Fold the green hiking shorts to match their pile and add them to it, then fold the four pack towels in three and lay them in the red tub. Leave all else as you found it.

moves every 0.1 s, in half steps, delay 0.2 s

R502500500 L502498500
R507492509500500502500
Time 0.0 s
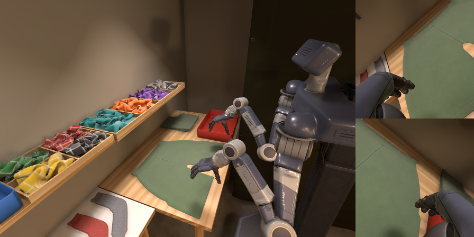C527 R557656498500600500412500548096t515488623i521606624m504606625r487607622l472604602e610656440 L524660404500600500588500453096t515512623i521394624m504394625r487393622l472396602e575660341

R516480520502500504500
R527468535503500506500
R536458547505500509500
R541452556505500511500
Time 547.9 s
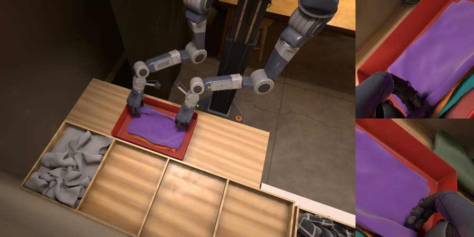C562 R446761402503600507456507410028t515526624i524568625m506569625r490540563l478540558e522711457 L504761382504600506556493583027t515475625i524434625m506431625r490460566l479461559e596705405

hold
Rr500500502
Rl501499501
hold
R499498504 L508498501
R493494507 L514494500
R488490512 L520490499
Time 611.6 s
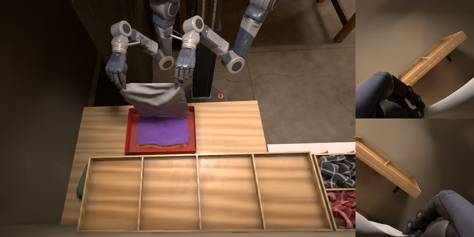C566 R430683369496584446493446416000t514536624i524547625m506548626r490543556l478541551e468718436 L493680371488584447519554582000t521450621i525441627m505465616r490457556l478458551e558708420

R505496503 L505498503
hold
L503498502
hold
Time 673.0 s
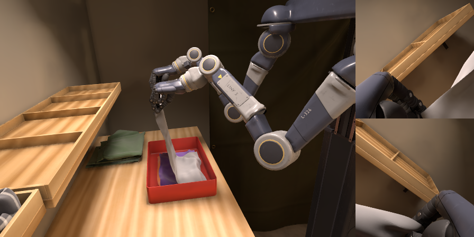C521 R470560497458591499409458498000t515542624i524548625m506547625r490543556l478541551e562580476 L478563435459591507590542485000t515455624i525449626m506455623r489457556l478458551e561572375

R478520497501500496500 L475522494499498494500
R485514497501500498500 L483516496500498497500
R495508497501500498500 L495508497
hold
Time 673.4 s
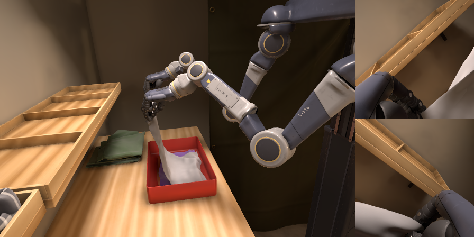C521 R464566497462592499408462498000t515542624i524548625m506547625r490543556l478541551e560579476 L472569435463593506591538486000t515455624i525449626m506455623r489457556l478458551e559571375

L504498498500500500500
hold
R501498498
hold
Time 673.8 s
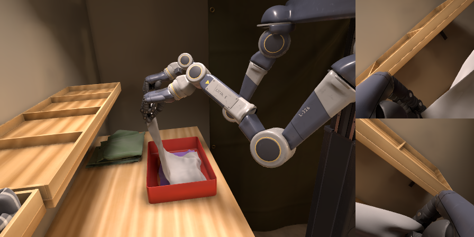C521 R464566497462593499407462498000t515542624i524548625m506547625r490543556l478541551e560579476 L472569435463593506591538486000t515455624i525449626m506455623r489457556l478458551e559571375

hold
hold
hold
hold
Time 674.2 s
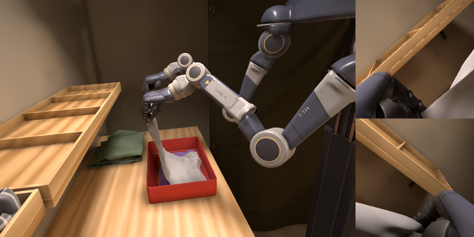C521 R464566497462593499407462498000t515542624i524548625m506547625r490543556l478541551e560579476 L472569435463593505591538486000t515455624i525449626m506455623r489457556l478458551e559571375

hold
R511504498500500497500 L510504500501500498500
R520510499 L517510500500500497500
R529516501501500496500 L526518501498500496500
R535522503502500494500 L533522501499500494500
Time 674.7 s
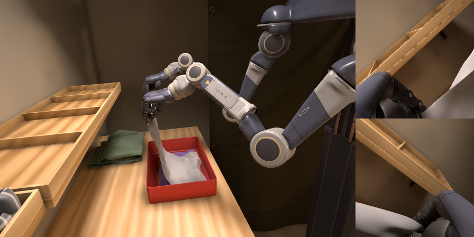C521 R465567497463593499407463498000t515542624i524548625m506547625r490543556l478541551e561580475 L473570435463593506592537486000t515455624i525449626m506455623r489457556l478458551e560572375

R539526503500500493500 L536526501500498493500
R540528502499500494500 L538530502500500493500
R540530502500500493500 L539530503499500494500
R542530503500498493500 L540532502497500493500
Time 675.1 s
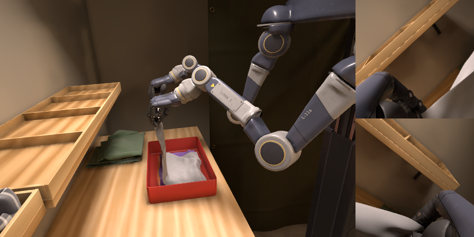C521 R473573497467594499406467498000t515543624i524548625m506547625r490543556l478541551e567583473 L480576436468594505593533486000t515455624i525449626m506455623r489457556l478458551e564575374

R542530503500498493500 L540530502497500493500
R540532502 L539532503499500494500
R539532503501500496500 L539534503499500494500
R539532503499500494500 L540532502499500494500
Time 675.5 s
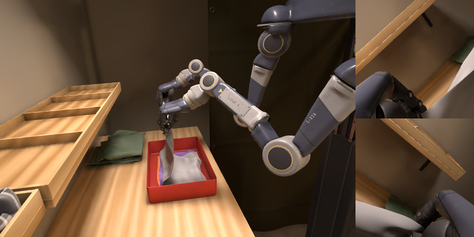C521 R482580498472596499404472497000t515543624i524548625m506547625r490543556l478541551e574585470 L489583437472596504595528485000t515455624i525449626m506455623r489457556l478458551e569578373

R538532502499500494500 L539532500
R538534502502500494500 L538534502501500496500
R540532502502500494500 L539534503499500494500
R540532502499500494500t506540475 L540532502499500494500
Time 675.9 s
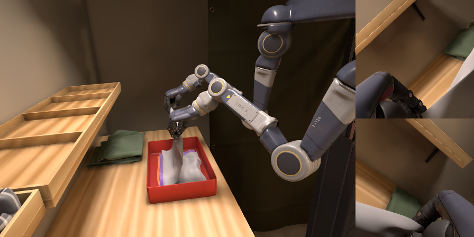C521 R490588499476597499403476498000t515543624i524548625m506547625r490543556l478541551e582587467 L497591438475597503596525485000t515455624i525449626m506455623r489457556l478458551e574581371

R539532503499500494500 L542532503499500494500
R539530503501500496500 L541532504
R542530503501500496500 L542532503499500494500
R543530501501500496500 L540530502
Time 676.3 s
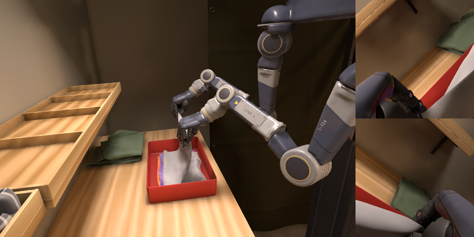C521 R499595500479598499402479498000t515543624i524549625m506547625r490543556l478541551e589588462 L506598439479598503597521485000t515455624i525449626m506455623r489457556l478458551e580583369

R542530503501500496500 L542528503499500494500
R541528504499500494500 L542530503499500494500
R538526502499500494500 L539528503
R536526501501500496500 L536526501500500497500
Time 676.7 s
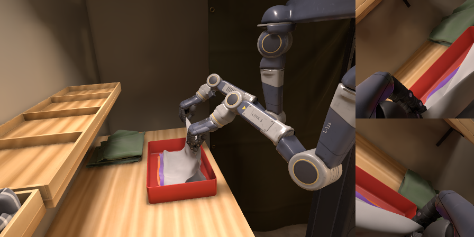C521 R508602501483598500402483498000t515543624i524549625m506547625r490543556l478541551e595587458 L515605440483599502597517485000t515455624i525449626m506455623r489457556l478458551e584585367

R530520502501500496500 L529518501501500496500
R522512501 L522512501500500497500
R513506499 L513506499
hold
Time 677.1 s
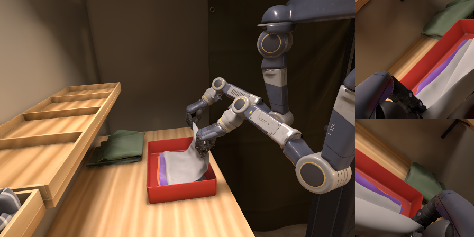C521 R515608502486599499401486498000t515543624i524549625m506547625r490543556l478541551e598587455 L522610440486599502598515485000t515455624i525449626m506455623r489457556l478458551e587585366

hold
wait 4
L501498498
hold
hold
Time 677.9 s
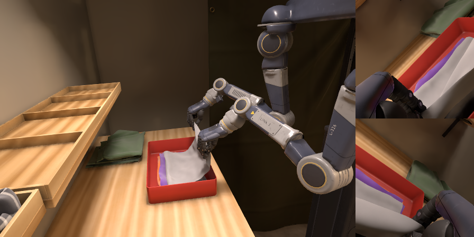C521 R516608502486599499401486498000t515543624i524549625m506547625r490543556l478541551e599587454 L523611440486599502598514485000t515455624i525449626m506455623r489457556l478458551e587586365

hold
R514504500501502498500 L516504499
R529510501501504498500 L529510501500502497500
R533512501501504498500 L533512501
R530510502501504498500 L530512502501502498500
R519506501 L519508501
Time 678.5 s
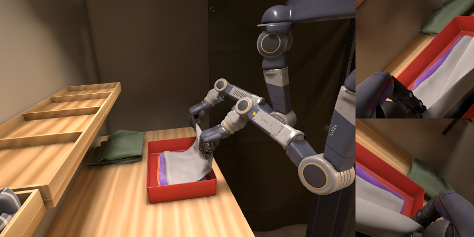C521 R520610503487599500401487500000t515543624i524549625m506547625r490543556l478541551e601586452 L527613441487599502598513484000t515455624i525449626m506455623r489457556l478458551e589586364

hold
L501500498498500499500
L501498498
R502498497
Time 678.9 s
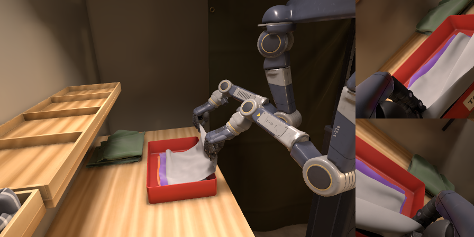C521 R523611503488599501401488501000t515543624i524549625m506547625r490543556l478541551e603586451 L530614441488599502598513483000t515455624i525449626m506455623r489457556l478458551e590586364

hold
hold
hold
hold
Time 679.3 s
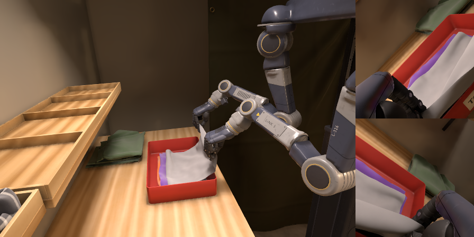C521 R522611503488599501401488501000t515543624i524549625m506547625r490543556l478541551e603586451 L530614441488599502598512483000t515455624i525449626m506455623r489457556l478458551e589586364

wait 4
R498506499498500499500 L500508497
R496516499500500497500 L495516497501500498500
R490522498501498496500 L490522498501500496500
R483526496501498496500 L485528497499500494500
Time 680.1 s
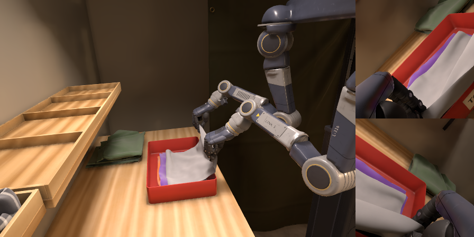C521 R522613503489599500401489501000t515543624i524549625m506547625r490543556l478541551e602586451 L529616441489599502598512483000t515455624i525449626m506455623r489457556l478458551e590586364

R476528495499498494500 L476528495499500494500
R472526495500498493500 L471524496499500492500
R466520496501500491500 L466520496499500492500
R465518495501500491500 L465518495500500493500
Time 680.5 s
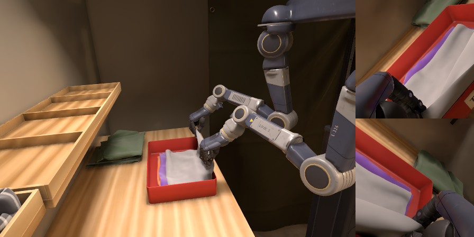C521 R517619502494600500400494499000t515543624i524549625m506547625r490543556l478541551e600587454 L524622441494600501598506483000t515455624i525449626m506455623r489457556l478458551e587586365

R463518493500500493500 L465516495500500493500
R462516495500500493500 L465514495497500493500
R462516495500500493500 L465512495497500493500
R463516493500500493500 L465514495500500493500
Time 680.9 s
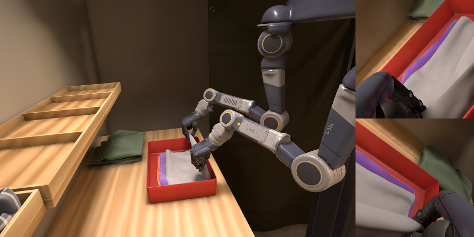C521 R508624501500600500400500499000t516543624i524549625m506547625r490543556l478541551e594587459 L516626440500600500599500483000t515455624i525449626m506455623r489457556l478458551e582584368

R463516493500500493500 L465514495500500493500
R463514493500500493500 L465512495499500492500
R463516493500500493500 L467512494499500492500
R462518495500500493500 L467512494499500494500
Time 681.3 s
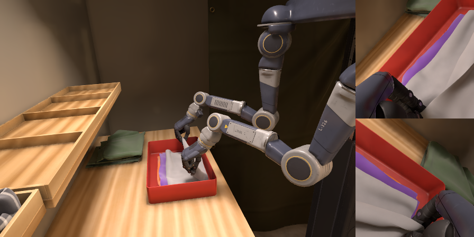C521 R499628500507600500400507499000t516543624i524549625m506547625r490543556l478541551e586587464 L507630439507600499598493483000t515455624i525449626m506455623r489457556l478458551e577582371

R465516495502500494500 L469512495499500494500
R470516494502500494500 L473510496499500494500
R478514497501500496500 L481508496501500496500
R484508498500500497500 L488506496500500497500
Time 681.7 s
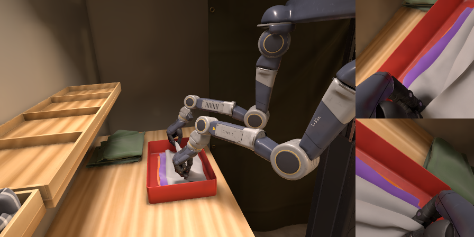C521 R491632499512599500401512499000t516543624i524549625m506547625r490543556l478541551e579586467 L500633438512599498598488483000t515455624i525449626m506455623r489457556l478458551e571579373

R492502497
hold
hold
hold
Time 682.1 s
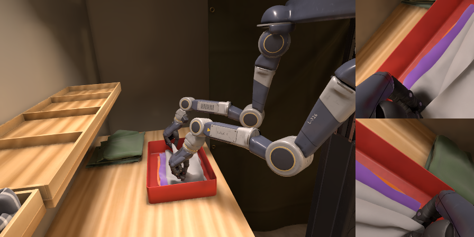C521 R489634499514599500401514499000t516543624i524549625m506547625r490543556l478541551e577586468 L499634438513599497598486483000t515455624i525449626m506455623r489457556l478458551e570578374

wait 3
L501498498
R500500497 L500500497
R492502497501500498500 L498502496500500497500
R487504498 L495504497
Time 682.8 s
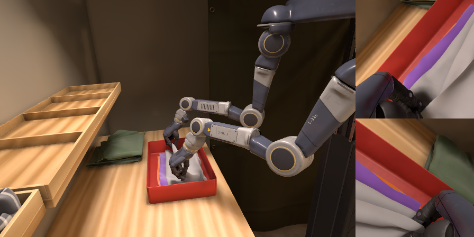C521 R489634499514599500401514499000t516543624i524549625m506547625r490543556l478541551e577586468 L499634438513599497598487483000t515455624i525449626m506455623r489457556l478458551e569578374

R484506498500500497500 L492506497
R487504501 L495504497
R496500499
L502500497
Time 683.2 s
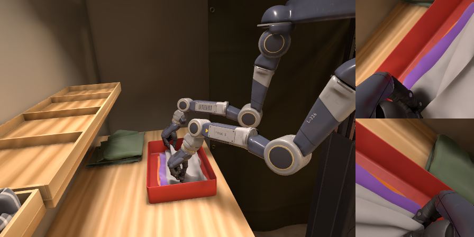C521 R486635499516599500401516499000t516543624i524549625m506547625r490543556l478541551e573585470 L497635437514599497597485483000t515455624i525449626m506455623r489457556l478458551e568577375

hold
hold
L501498498500500497500
hold
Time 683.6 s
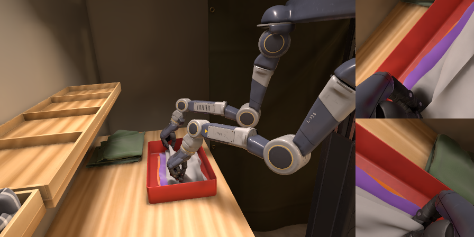C521 R485635499515599500401515499000t516543624i524549625m506547625r490543556l478541551e573585470 L497635437514599497597485483000t515455624i525449626m506455623r489457556l478458551e568577375

Rt506539476
Rt504530483i494484492m498487490r500499501l500500501 Lt505469482i493517492m499509493r500501501l501501501
Rt501506496i499503500m500504497r500498504l501498503 L504498498t502494495i498500498m500493499r500502504l501502503
Rt499484501i500518501m501519500r500498508l501498505 Lt500517501i499484501m501482502r500502508l501503506
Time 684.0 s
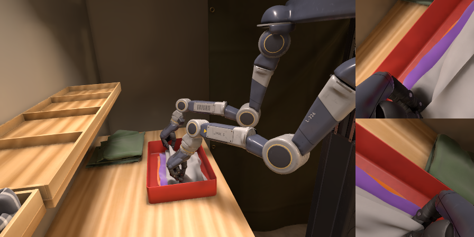C521 R485635499516599500401516499000t516543624i525549625m506547625r490543556l478541551e573585470 L497635437516599497597484483000t515455624i526449626m506455623r489457556l478458551e568577375

Rt499480502i499519500m500521501r500499505l501498507 Lt499524501i496482499m500479502r500501505l500501505
Rt498476502i499517498m500521502 Lt499527502i497482499m501482503l500501503
Rt499490500i499507499m500509500r500500502 Lt500512501i498492499m500491501r500500502l500500502
Rt500498500i500501500m500502500 Lt500502500i500498500
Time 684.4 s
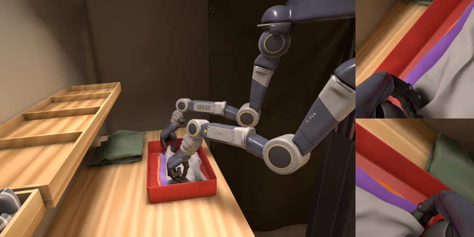C521 R485635499516599500401516499022t515529624i524566626m507566625r490541562l479539557e573585470 L497635437516599497597484483021t515471624i524434626m506435625r490459562l478461557e568577375

Rm500498500r500500502l500500501 Lr500500502l501500502
Rr500500502 Lr500500502
Rt500501500i500499500 Li500501500
Rr500499501
hold
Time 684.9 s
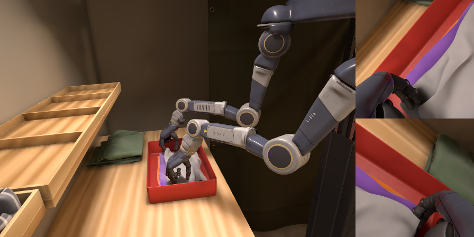C521 R485635499516599500401516499030t515524625i524569625m506570625r490540566l479539560e573585470 L497635437516599497597484483032t515477624i524430625m506430625r490459566l479461559e568577375

hold
R499496504 L501498491
R499494512 L502496484
R497490518 L501492478
R497486522 L500486476
R497478522 L500478476
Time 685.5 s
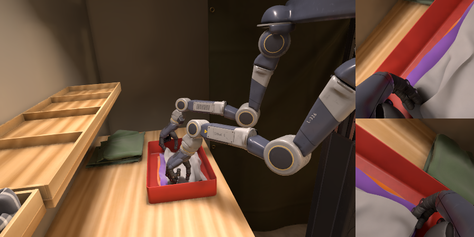C521 R485635501516599500401516499030t515524625i524569625m506570625r490540566l479539560e571584471 L497635435516599497597484483032t515477624i524430625m506430625r490459566l479461559e569578373

R496470519 L502472477
R501460513 L504462483
R504450508 L506452487
R508446503 L509446494
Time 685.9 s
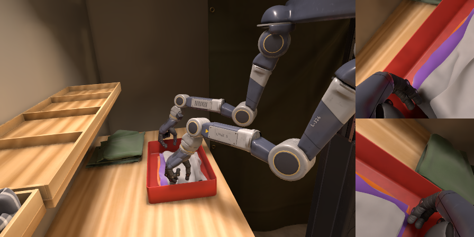C521 R484630506516599500401516499030t515524625i524569625m506570625r490540566l479539560e569583473 L497629430516599497597484483032t515477624i524430625m506430625r490459566l479461559e570579371

R509444501 L511444498
R510454500e496496512 L510454500
R508466499 L507466500500500500500
R506480499 L504480501e490496498
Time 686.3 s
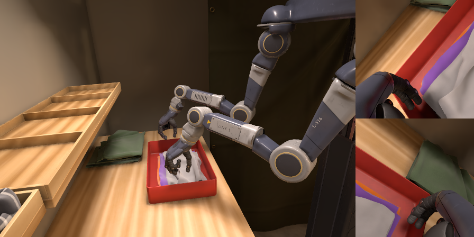C521 R485618507515599500401515499030t515524625i524569625m506570625r490540566l479539560e568583474 L498618429515599497597484483032t515477624i524430625m506430625r490459566l479461559e570579371

L503492500
hold
hold
L502504501500500503500
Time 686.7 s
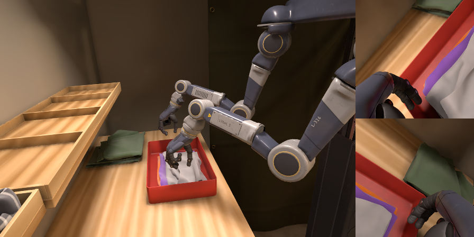C521 R485615507515599500401515499030t515524625i524569625m506570625r490540566l479539560e568583475 L499615430515599497597484483032t515477624i524430625m506430625r490459566l479461559e569578370

L499508504501500508500
L499514509502498511500
L496518512502498514500
R501498498 L495522514503500517500
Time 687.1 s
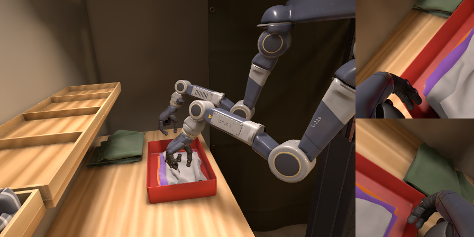C521 R485615507516599500401516499030t515524625i524569625m506570625r490540566l479539560e568583475 L498616431512599498598488483032t515477624i524430625m506430625r490459566l479461559e570579370

L495526514503500517500
L496528512503498517500
L495528511505498518500
L495530511505500518500
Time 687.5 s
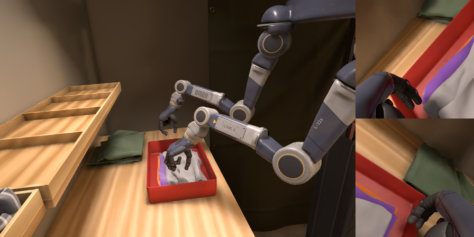C521 R485615507516599500401516499030t515524625i524569625m506570625r490540566l479539560e568583475 L496622434500600499599500484032t515477624i524430625m506430625r490459566l479461559e573581369

L492532511503500520500
L492534511502498518500
L494534513503496517500
L495534511504498515500
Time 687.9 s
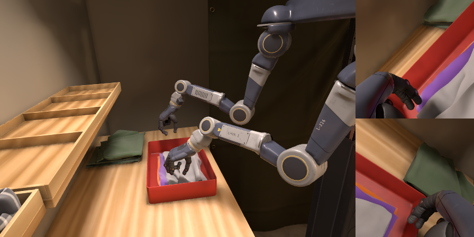C521 R485615507516599500401516499030t515524625i524569625m506570625r490540566l479539560e568583475 L494629437486599502598514485032t515477624i524430625m506430625r490459566l479461559e575582369

L497534505504498512500
L498530499
L500522497500500503500
L502510497
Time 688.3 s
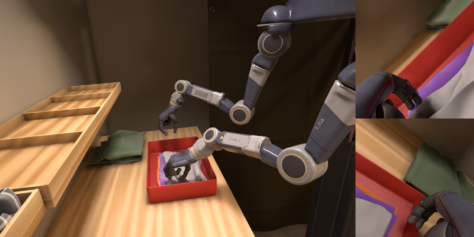C521 R485615507516599500401516499030t515524625i524569625m506570625r490540566l479539560e568583475 L492637439477597503596524487032t515477624i524430625m506430625r490459566l479461559e576581370

L502502497
hold
hold
L501500498499502504500
